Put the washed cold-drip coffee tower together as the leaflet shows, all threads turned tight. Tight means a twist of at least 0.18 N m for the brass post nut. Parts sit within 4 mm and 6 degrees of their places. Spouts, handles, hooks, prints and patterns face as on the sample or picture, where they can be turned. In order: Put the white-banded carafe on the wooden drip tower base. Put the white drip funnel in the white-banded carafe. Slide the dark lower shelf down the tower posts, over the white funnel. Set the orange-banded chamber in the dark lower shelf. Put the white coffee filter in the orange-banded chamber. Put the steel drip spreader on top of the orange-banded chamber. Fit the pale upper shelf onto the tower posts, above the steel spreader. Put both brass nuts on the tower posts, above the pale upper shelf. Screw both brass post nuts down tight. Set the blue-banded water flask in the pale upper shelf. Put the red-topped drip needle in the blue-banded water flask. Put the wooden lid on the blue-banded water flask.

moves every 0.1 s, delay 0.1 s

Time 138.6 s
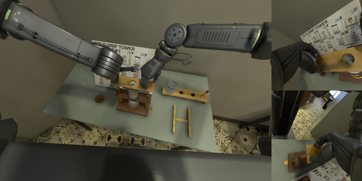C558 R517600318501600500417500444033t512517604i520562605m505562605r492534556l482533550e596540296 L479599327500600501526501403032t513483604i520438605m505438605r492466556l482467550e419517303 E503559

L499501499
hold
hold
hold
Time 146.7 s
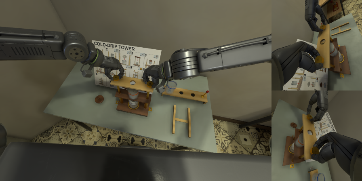C558 R517600318500600499459501591020t510524604i519556605m505556605r492534548l482534544e599531291 L478600328498600500401498489019t514476604i520443605m505445605r492466548l482466544e393536291 E503559

R499499499500498500500e502499499 L500499499500498500500
Re515504490 L499499498t500473489r500499499l500499499e496492494
R501499498t510529488r500501499l500501499 L500499497
hold
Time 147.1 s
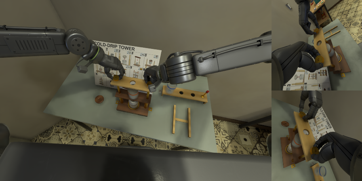C558 R516600318500600499450501587020t513524604i519557605m505555605r491535548l482535543e599531291 L478600328498600500402498480019t511476604i520444605m505445605r492465547l482465543e392536291 E503559

Rt505527489i499484495
Lt504473488r499499500
R499500498500516499500 L499499499500513500500
R498500498500539499500e468492520 L499500499500530500500
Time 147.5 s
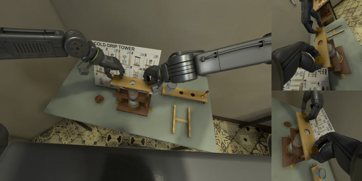C558 R517600318500600499453501588020t513524604i520556605m505555605r492535547l482535543e599531292 L478600328498600500402498482019t511476604i520444605m505445605r491465547l482465543e393536291 E503559

R498500498500557499500e442473526 L499500499499544500500
R498500498501565499500e422453522 L499499499499551500500
R499499498501553498500e431458513 L499499498499553499500
R500499498502532498500t511528489i497487496m499484494r500501499 L499499497499553499500
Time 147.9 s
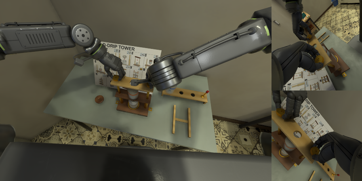C558 R516600318500600498518502598019t506524603i521554605m505557605r492535547l482535543e579519298 L478600328498600500407498537019t515475604i520441605m505445605r491464547l482465543e399541297 E503558

Rt514528489 L499499497499545499500t499475489i498518494r500499500
L499499497500534500500e525501518
R501499498500499500500 L500499498500496500500t496476490i498519494
hold
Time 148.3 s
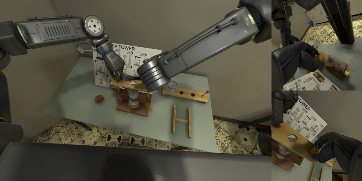C558 R516600317500600500528500596018t509524604i521554605m504556605r492536547l482535543e574517299 L478600328499600499423500564018t517475604i520442605m504445605r491464547l482465543e405543302 E503558

hold
hold
R500500499500501500500t511527488i496486494 L500499498t496475489i497516494
R500500498500503500500
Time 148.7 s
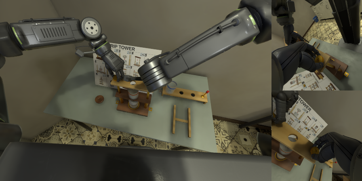C558 R516600318500600500527500596019t510525604i521554605m504557606r492536547l482535543e575517299 L479600328499600499419500559019t515475604i521443605m504445605r491464547l482465543e403543301 E503559

R500500498500515500500e479488499
R501500498500530500500e457472494
R501499498500542499500e441464489
R501499498500546499500e438467486
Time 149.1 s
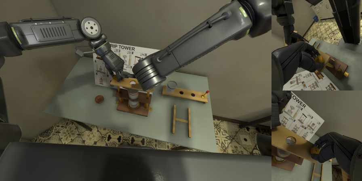C558 R516600318500600499558501582019t511525604i520555605m504557606r492536547l482535543e564509297 L479600328499600499419500559019t514475604i520443605m504445605r491464547l482465543e404542301 E503559

R501499498500535500500e454478488
R501499497500520500500
Ri497486495m500482491 Lt496476490i498517495
R503499495500503500500t503524490i498488496m500481491
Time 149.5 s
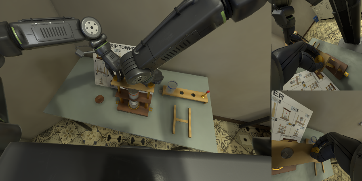C558 R516600318500600500575500566009t523533601i519552604m505557605r492536547l482535543e552504294 L479600327499600499419500559019t514475604i521442605m504445605r491464547l482465543e404542300 E503559

Rt496517493i498488496m500480491
Rt493517492i499491497m500485494
R500498496500500500500t492509495
hold
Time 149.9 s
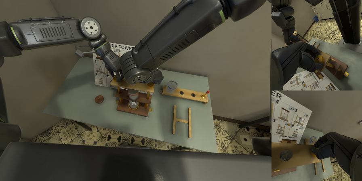C559 R516600318500600500576500565000t524541598i520550604m505556605r492536547l482535543e552503293 L479600327499600499419500559019t513475604i522442605m505445605r491464547l482465543e403542300 E503559

hold
Rt493508496
R501499498
hold
R501499497t493511495i498489496m499483493
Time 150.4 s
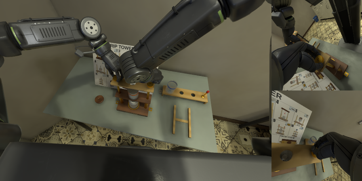C558 R516600319500600500576500565000t523542598i520549604m505555605r492536547l482535543e552504294 L479600327499600499419500558019t513475604i522443605m505445605r491464547l482465543e403542300 E503559

Lt496475489
hold
R500499494500500500500t496507497i499492497m501485494r500500501 Lt497486495i498509497m500507497
R501499492t494496502i500500499m502493497r500500503l500500501 Lt500499500i500501500m500501500
R501499491t491480506i500510502m502504500r500498507l501499504 Lt501501500i500499500m500499500
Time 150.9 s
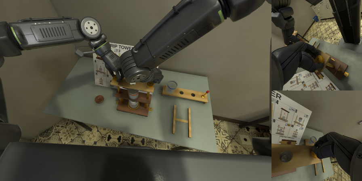C558 R516600319500600500576500565000t524543598i520549604m504554605r492536548l482535543e552504294 L479600327499600499419500558020t513476604i522442605m504445605r491464547l482465543e403542300 E503559

R501499491499500500500t491472506i501514502m501508500r500499505l501498506 Lt500501500i500499500m500498500
Rt489469507i500513501m501508500 Lt500502500i500499500m500498500
Rt487464507i500506500m500506500r500500502l500499503 Lt500503500i500498500m500498500
Rt485466505m500502500 Lt500506500i499496500m501495500r500500501l500501501
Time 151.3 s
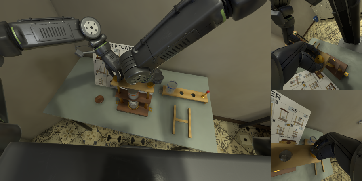C558 R516599318500600500576500565018t524532601i520562605m505561605r492535553l483533548e552503294 L479600327499600499419500559024t513477604i522440605m504442605r491464547l482465543e404542300 E503558

Rt488483500r500500502l500500502 Li499497500m501495500r500502505l500502504
Rt497503500 Li499499500r500501503l500501503
Rt501510500r500500501l500500501 Lt499502501i499501500m500499500r500502505l501502503
R501500500t503510500r500499501 L501499500m500501500r500501504l501501503
